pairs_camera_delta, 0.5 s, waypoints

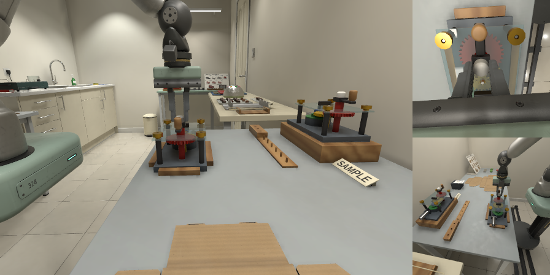R -67 -54 548, 1 96 27, -100 3 -5, 21. Base. Camera 1029, -1 -96 -28

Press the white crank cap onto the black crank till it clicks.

position x=+0 y=-3 z=-1 rotation rx=-0.1 ry=+0.5 rz=+0.3 grip=-21 | base forward=+0 left=+0 turn_left=+0.0
